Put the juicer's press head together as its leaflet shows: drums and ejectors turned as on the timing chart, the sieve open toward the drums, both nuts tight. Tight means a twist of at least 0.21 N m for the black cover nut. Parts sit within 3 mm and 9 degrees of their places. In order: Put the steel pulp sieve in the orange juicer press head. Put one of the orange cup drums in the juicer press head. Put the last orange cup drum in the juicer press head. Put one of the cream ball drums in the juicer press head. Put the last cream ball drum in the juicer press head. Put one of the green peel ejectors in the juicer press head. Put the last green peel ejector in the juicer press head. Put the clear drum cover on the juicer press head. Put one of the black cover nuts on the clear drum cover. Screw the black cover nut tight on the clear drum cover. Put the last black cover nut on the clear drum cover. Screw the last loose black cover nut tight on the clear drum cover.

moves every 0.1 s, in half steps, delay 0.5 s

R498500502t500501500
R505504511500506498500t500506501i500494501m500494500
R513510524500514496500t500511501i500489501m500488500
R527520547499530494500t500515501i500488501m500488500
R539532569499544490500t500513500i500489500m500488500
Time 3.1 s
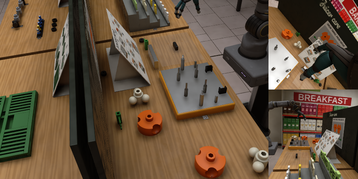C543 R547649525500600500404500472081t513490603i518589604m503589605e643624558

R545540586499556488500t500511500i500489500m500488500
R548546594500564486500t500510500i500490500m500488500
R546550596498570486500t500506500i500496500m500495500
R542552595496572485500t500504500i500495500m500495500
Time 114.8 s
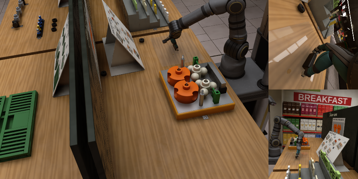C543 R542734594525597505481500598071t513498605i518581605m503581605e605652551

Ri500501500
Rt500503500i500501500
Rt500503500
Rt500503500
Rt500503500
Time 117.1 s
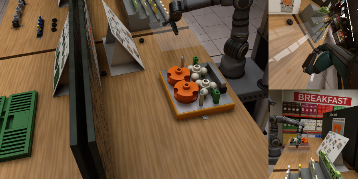C543 R541705593525597505479500598055t514507605i517574605m503575605e615652558

R490498376498426500500
R494498386498426500500
R499498396498426500500
R503498404500426500500e509510538
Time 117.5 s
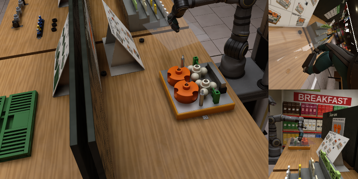C543 R539695577523597512452500588055t514507605i517574605m503575605e620652562

R507496410500426500500
R511498416500426500500
R513496422498426500500
R515498426498426500500
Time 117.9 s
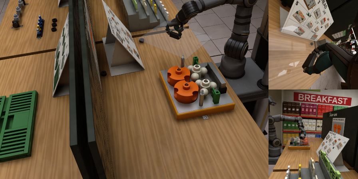C543 R536695558516597520422500562055t513507605i517574605m503575605e623653566

R517496430498426500500
R519496432500426500500e493520548
R521496436500426500500
R521498438500426500500
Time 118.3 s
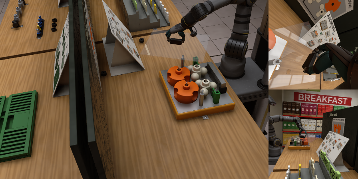C543 R537695543507597525404500527055t512507605i517574605m503575605e624654571

R523498442498426500500
R523498444498426500500
R525496446498426500500
R525496446500426500500e457526541
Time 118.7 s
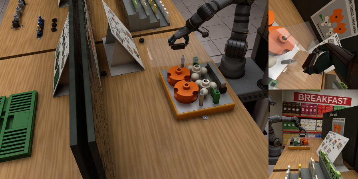C543 R540695532497597526401500487055t512507605i517574605m503575605e625657578

R525496448500426500500e447526539
R525498446500426500500
R525498448500426498500
R525498448500426498500
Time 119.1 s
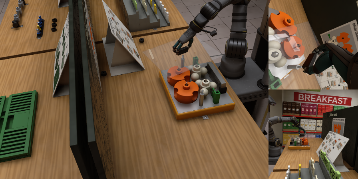C543 R543695522487597522414500449055t512507605i517574605m503575605e622660585

R525496448498426500500e426526515
R525498448498426500500e420528511
R523500450498426500500e416528503
R523502450500430500500e418526495
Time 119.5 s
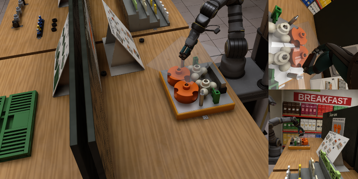C543 R547695514479597516440500420055t512507605i517574605m503575605e615664591

R519508456500438500500
R516514466500452500500
R510514478500468500500
hold
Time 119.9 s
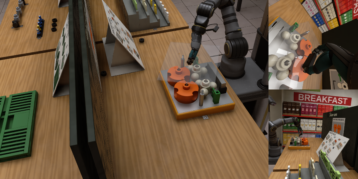C543 R551695505475597506476500403055t512507605i517574605m503575605e605668594

hold
Rt502523497m501492499
R500498500
hold
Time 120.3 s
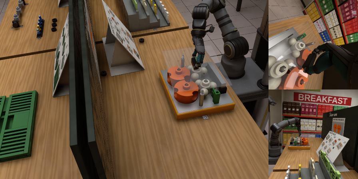C543 R554696498474597497511500401055t512507605i517574605m503575605e593672593

hold
hold
hold
hold
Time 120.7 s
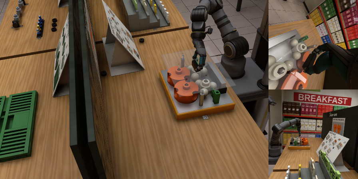C543 R554698496475597496518500402055t512507605i517574605m503575605e591673592

R500498502500498500500
R502500504
R502502504
R502504502
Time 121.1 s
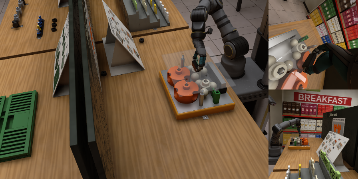C543 R554698496475597496518500402055t513507605i518574605m504575605e591673592

R500504502
R500504502
R500502502500498500500
R500502500500496500500
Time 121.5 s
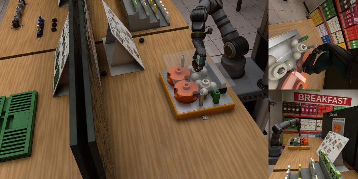C543 R555698496475597496519500402055t513507605i518574605m504575605e590673592

R500502500
R500500500500496498500
R500500502500500500500
R500498500500504500500
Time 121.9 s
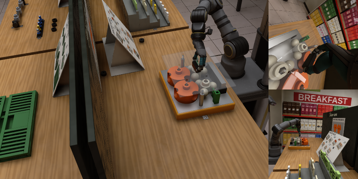C543 R555699497475597495519500402055t513507605i518574605m504575605e591673593

R500498500500508500500t500522497
R500498500
R500500502
R500502502500498500500
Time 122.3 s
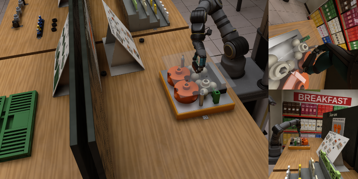C543 R555700497475597495521500402055t513507605i518574605m504575605e590674593

R500506502
R500508500
R500510500
R500510500
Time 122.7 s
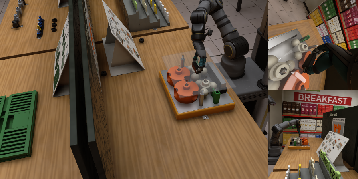C543 R555700497475597496518500402055t513507605i518574605m504575605e591673593

R500510502
R500510502
R500512502
R500512500
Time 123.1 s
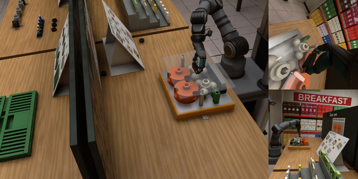C543 R555701497475597496519500402055t513507605i518574605m504575605e591673593

R500510500
hold
hold
hold
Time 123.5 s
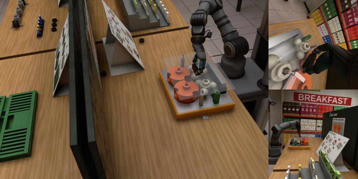C543 R555703497475597496519500402055t513507605i518574605m504575605e591674594

R498500502t500517498i500490500m500494500
R498498502t500506500i500497500m500498500
Rt500499500i500501500m500501500
R498492500t500499500i500501500m500501500
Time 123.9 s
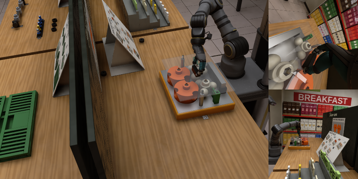C543 R555705497475597496519501402055t513507605i518574605m504575605e591674594

R498476500t500498500i500502500m500502500
R496456500498504498500t500498500i500502500m500502500
R490442500490518494500t500493500i500505500m500505500e508492496
R482438498482536488500t500491500i500507500m500507500e518488498
R474448496474552484500i500504500m500504500e530486502
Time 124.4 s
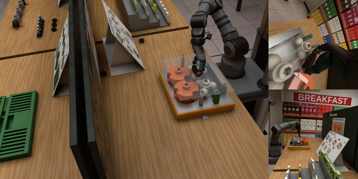C543 R555705497475597495519500402058t513506605i518576605m504576605e591674594

R468460494470560480500
R466474494468564480500
R466482494468566478500
R466488494468566480500
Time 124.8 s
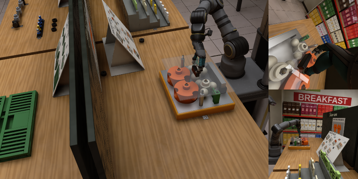C543 R554699497476597494515498401066t513501605i518580605m504580605e591673593

R466490494466566480500
R466492494466566480500
R466492494466566480500
R466494494466566478500
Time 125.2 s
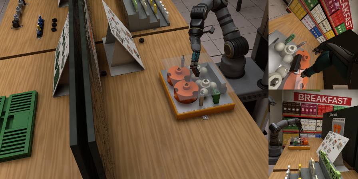C543 R550693495483598486482483403075t513496605i518583605m504583605e597670594

R466494494468566478500
R466496494468566480500e559466443
R464496494468566480500
R460498495468566480500
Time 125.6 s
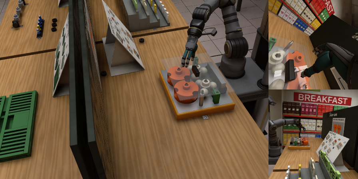C543 R545691494488596474447472420075t513496605i518583605m504583605e606666592

R456500497468566480500
R452504499468568482500
R448508503468568482500
R440512507468568484500
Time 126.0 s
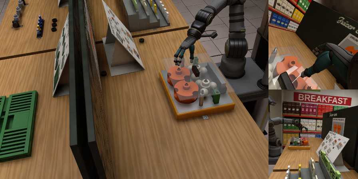C543 R540690492487592462420468449075t513496605i518583605m504583605e617660585

R432516509470570484500
R424520513472570486500
R416526517474572486500
R406532525474572488500
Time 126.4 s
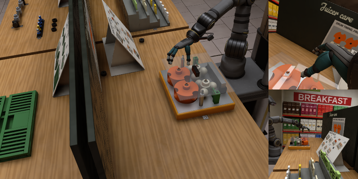C543 R533690492482586453405472486075t513496605i518583605m504583605e624655573

R396536531476572490500
R383544536480572492500
R375550540484570492500
R369556546488566494500
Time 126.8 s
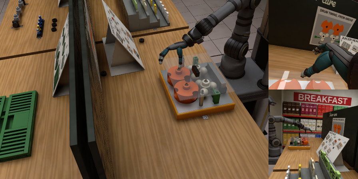C543 R523692493471581449405482525075t513496605i518583605m504583605e625652560

R369558548492560496500
R373558548496552498500
R381554546498544500500
R403546541500534500500
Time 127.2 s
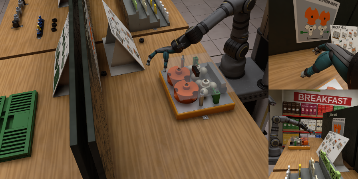C543 R506698497457578453421493561075t513496605i518583605m504583605e614651549

R426536533500526500500
R456522521
hold
hold
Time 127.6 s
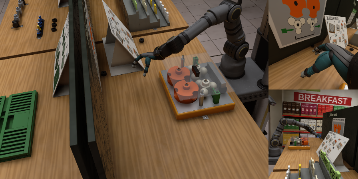C543 R486707504447577465444499583075t513496605i518583605m504583605e596656539

R496500502
hold
hold
R486506512504500502500t500502500i500497500m500497500
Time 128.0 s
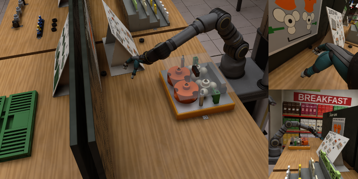C543 R474712509443578473455499589075t513496605i518583605m504583605e584663534

R470514526506502504500t500508500i500492500m500492500
R449526543510504504500t500511500i500488500m500488500
R437534555512504504500t500510500i500489500m500488500
R427538563512504506500t499508500i500495500m500495500
R425540567512504506500t499503500i500497500m500497500
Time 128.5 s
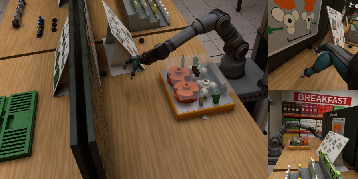C543 R474713509443577473456499590075t513496605i518583605m504583605e583664534

R425540567512504506500t500503500
R425540567512502506500t500503500i500496500m500498500
R429540567510502506500t500500499i500499500m500499500
R431542565506500508500t500503500i500497500m500498500
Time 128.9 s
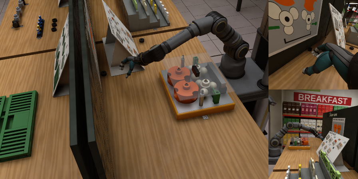C543 R467716514441577477457494590053t513505605i518571605m504572605e579667533

R435542563t500500499i500501500m499500500
R439540559500500506500t500500501
R449536555498498506500t500499500m500501500
R459530547
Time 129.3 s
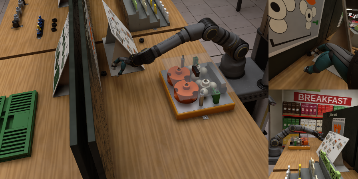C543 R456722525438577484459487590046t513510605i518568605m504569605e570675533

R474520532498498504500
hold
R494504508498500502500
hold
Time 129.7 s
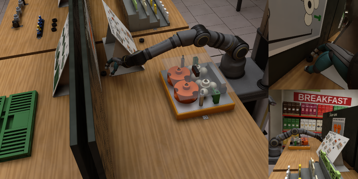C543 R445729534436576486460483590044t513511604i518567605m503568605e563685535

hold
hold
R496508502496502500500
R494514502492502500500
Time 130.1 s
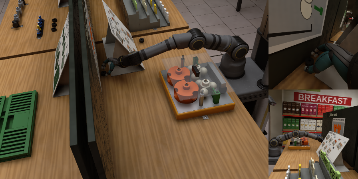C543 R440733540435574484459483590045t513510605i518568605m503568605e559691538

R492522502492504500500
R494522502492502502500
R496518502
hold
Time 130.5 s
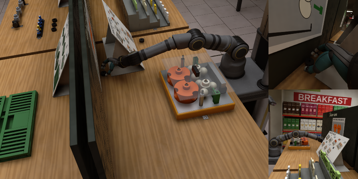C543 R439733540434574484460484590045t513510604i518568605m503568605e559691538

hold
hold
hold
hold
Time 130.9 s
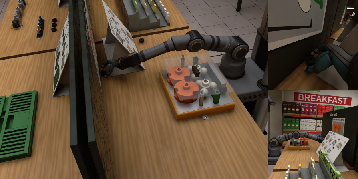C543 R438736540434573482461488591045t513510604i518568605m503568605e558693539

hold
hold
R502498502
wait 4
Rt500505500i500495500m500495500
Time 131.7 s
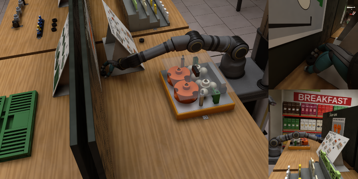C543 R438737540434572481461488591045t513510604i518568605m503568605e558694539

hold
Rt500505500i500495500m500495500
Rt500504500i500495500m500495500
Rt500504500i500494500m500495500
Rt500504500i500494500m500495500
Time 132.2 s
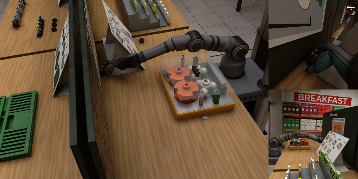C543 R438737541434572481461488591045t513510604i518568605m503568605e558694539

Rt500504500i500494500m500495500
Rt500499500i500499500m500495500
Rt500499500m500495500
Rt500503499i500496499m500499499
